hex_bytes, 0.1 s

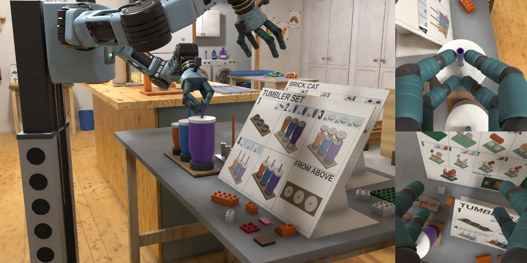R 192 9 1157, 47 80 38, 62 0 -78, 84, tips 19 -50 131, 19 51 131, -19 50 131, -19 -50 131. L 6 181 1212, 19 73 -66, -96 0 -28, 7, tips 18 11 131, 19 -13 131, -19 -8 131, -19 8 131. Base. Camera 386, 0 21 98, 100 1 0

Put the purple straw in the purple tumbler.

8008008008008008003DD80080080080080080080080080080080080080F8087E5800800800C2580280D7FE80080080080080080080080E7FE800800800
